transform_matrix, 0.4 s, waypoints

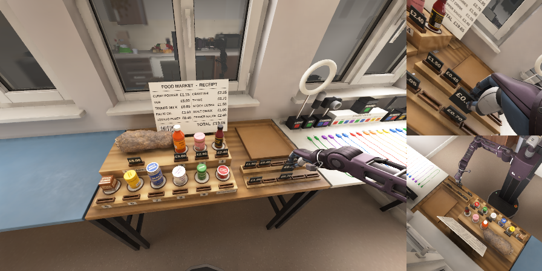R 443 -444 133, 7 2 -100, 100 -1 7, 0, tips 13 34 104, 20 47 105, 6 47 105, -8 34 49, -18 33 44. Base. Head -8 40. Camera 134 -15 611, 75 -10 -65, -13 -99 0
matrix: 0.008 0.998 0.068 0.443 1.000 -0.009 0.024 -0.444 0.025 0.068 -0.997 0.133; gripper: 0.000; thumb: 0.013 0.034 0.104; index: 0.020 0.047 0.105; middle: 0.006 0.047 0.105; ring: -0.008 0.034 0.049; little: -0.018 0.033 0.044
base: 0.000 0.000 0.000
head: -0.131 0.706

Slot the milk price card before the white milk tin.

matrix: 0.007 0.998 0.065 0.442 0.998 -0.012 0.065 -0.334 0.066 0.064 -0.996 0.137; thumb: 0.015 0.049 0.098; index: 0.018 0.040 0.103; middle: 0.005 0.039 0.101; ring: -0.009 0.035 0.047; little: -0.018 0.034 0.044
